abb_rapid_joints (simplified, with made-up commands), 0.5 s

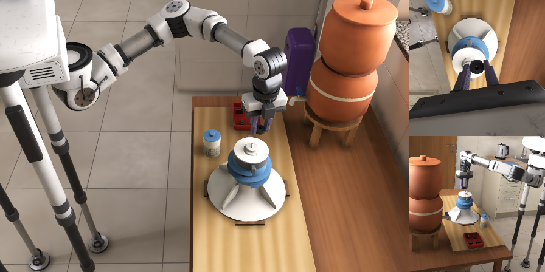R joints -23 107 85 93 73 95 -159, 715 -227 272, 0 1 -100, 100 -4 0, 29. Torso joints 629. Camera 326 -967 1078, 20 67 -72, 96 -29 1
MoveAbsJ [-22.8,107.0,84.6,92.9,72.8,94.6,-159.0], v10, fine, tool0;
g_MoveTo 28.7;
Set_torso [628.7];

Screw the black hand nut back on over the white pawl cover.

MoveAbsJ [-21.8,106.0,84.8,97.5,73.3,93.2,-164.6], v80, fine, tool0;
g_MoveTo 19.9;
Set_torso [627.2];
